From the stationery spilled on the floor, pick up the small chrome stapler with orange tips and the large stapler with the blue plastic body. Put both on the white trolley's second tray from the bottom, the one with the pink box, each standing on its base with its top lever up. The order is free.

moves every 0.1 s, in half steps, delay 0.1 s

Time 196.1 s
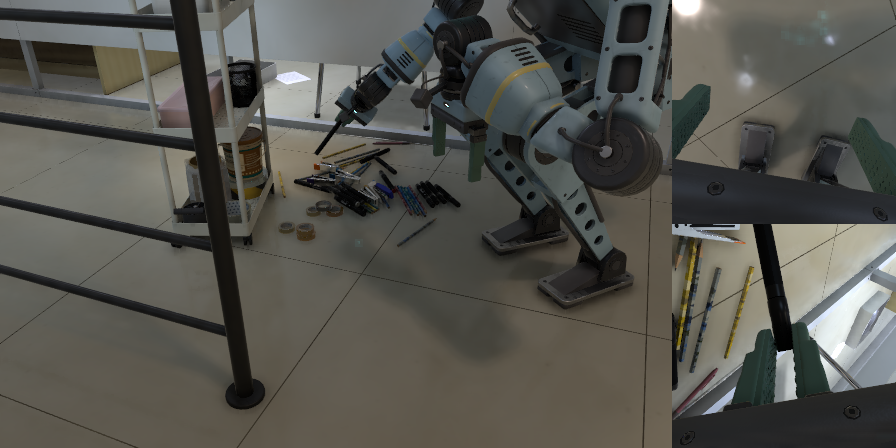C530 R500666690455564562426434514014e579576652 L552617495500600500464500593110e595589437

R539512489471540527500
R541512489471540527500
R539514487471540527500
R539516487473540528500
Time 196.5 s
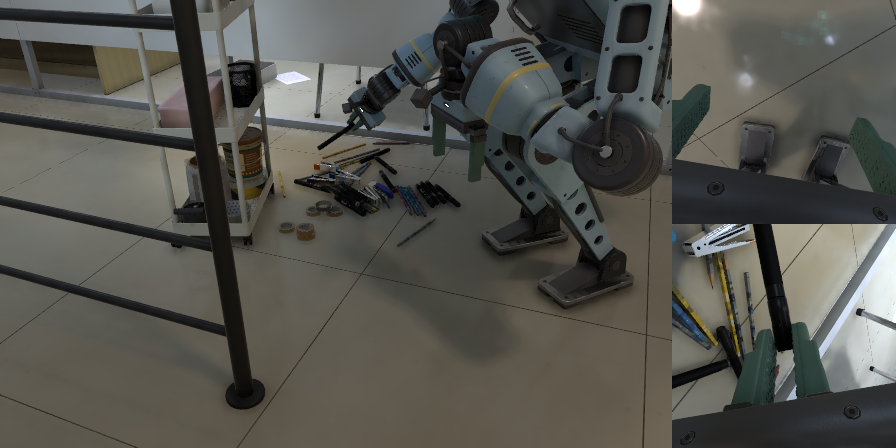C530 R509669688459569560451428549014e587578646 L552617496500600500464500593110e595589437

R539516489475542526500
R539516489475542526500
R539518487475542526500
R541518487475544524500
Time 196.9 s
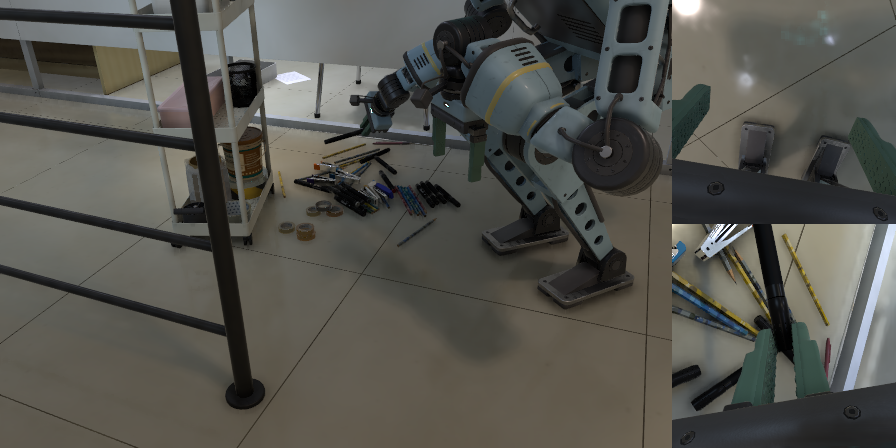C530 R518673685463574557485435574014e594582637 L552617496500600500464500593110e595589437

R539520487475544524500
R539520487475544526500
R541520487477544524500
R539520489478546522500
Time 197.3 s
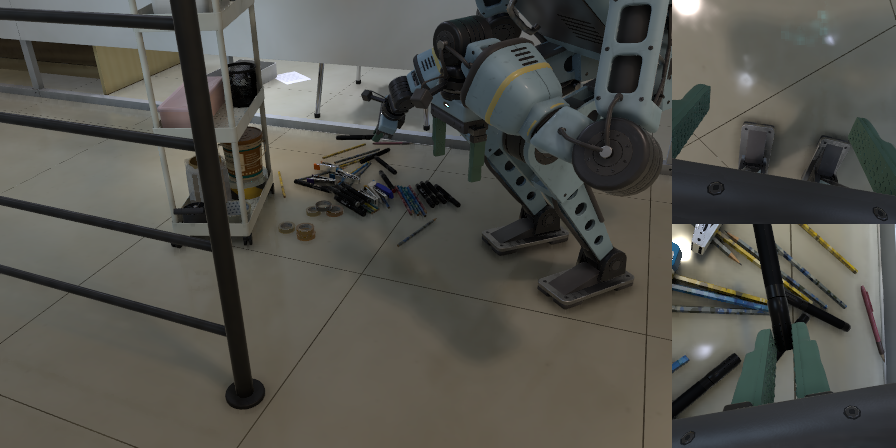C530 R526677682468578554523452584014e599585628 L552617496500600500464500593110e595589437

R539522489480548523500
R541522487480548523500
R541522487480546523500
R539522489480546521500
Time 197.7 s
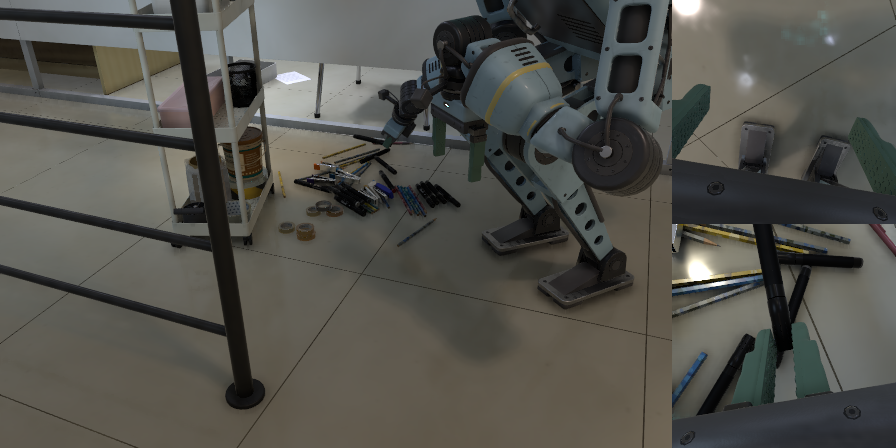C530 R535682680473581551560473575014e600588619 L552617495500600500464500593110e595589437

R539524487480546521500
R533530488483540517500
R526536490487532514500
R515542495492520509500
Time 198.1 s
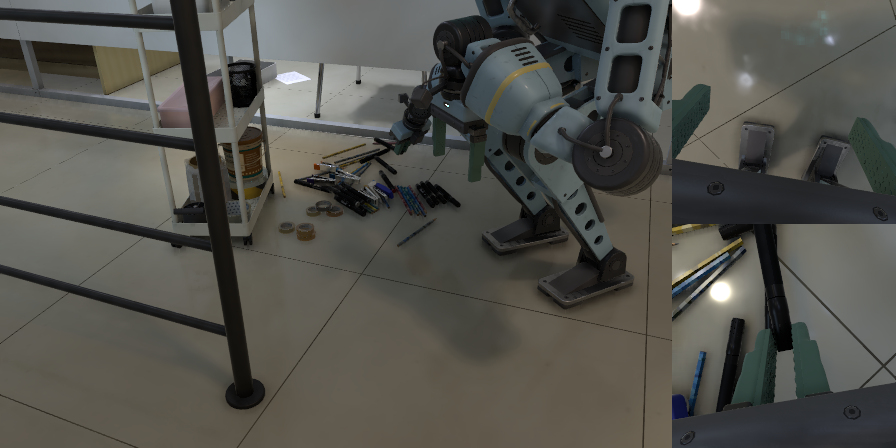C530 R543687677476585547584494553014e600590613 L552617495500600500464499593110e595589437

R509548497497510504500
R502546500
R500540500500500500500
R500528500
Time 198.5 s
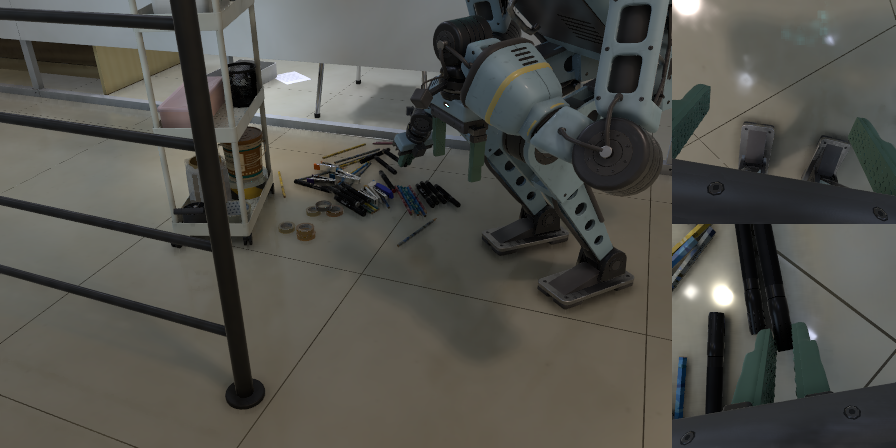C530 R546698676478586547590499544014e591594612 L552617496500600500464499593110e595589437

R500518500
R500512500
R500508500
R500504500
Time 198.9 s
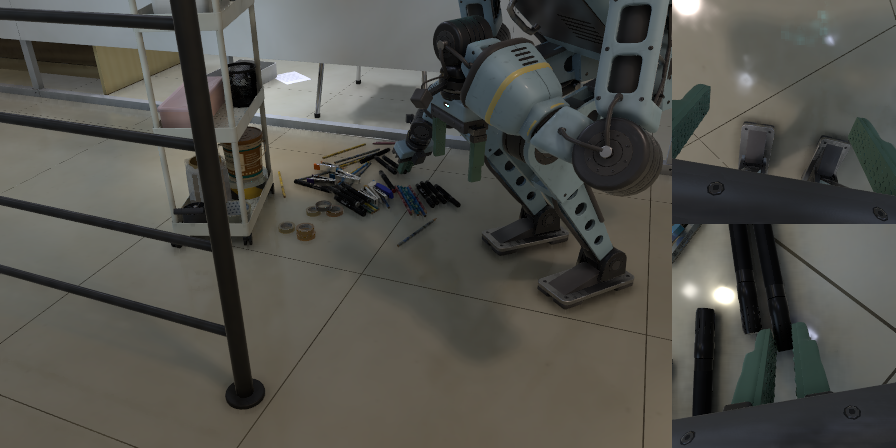C530 R546702676477586546589499545014e588595613 L552617495500600500464500593110e595589437

hold
R500500500
hold
R500500500500500500511
hold
